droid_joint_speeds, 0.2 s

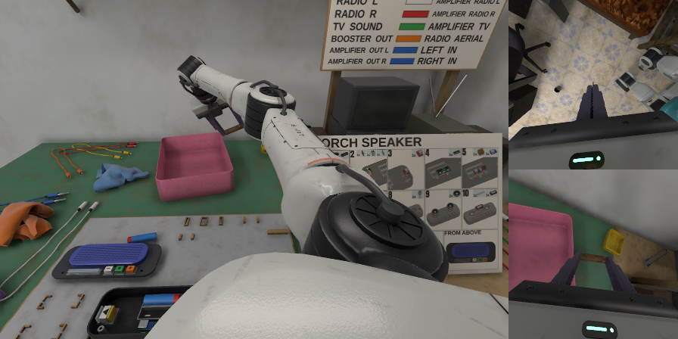R joints 99 66 -91 35 -130 85 34, 401 -839 153, -15 -59 -79, -88 -29 38, 64. L joints 96 52 -78 106 -82 105 17, 435 246 151, 0 0 -100, -63 -78 0, 2. Torso joints 297. Base. Head -73 31. Camera 96 -86 470, 24 -82 -52, -96 -29 0

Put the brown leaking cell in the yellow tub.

[-0.17, -0.13, -0.02, -0.55, -0.09, -0.40, 0.22, 0.58, 0.00, 0.00, 0.00, 0.00, 0.00, 0.00, -0.01, 1.00, 0.000, 0.000, 0.000, 0.00, 0.00, 0.00]
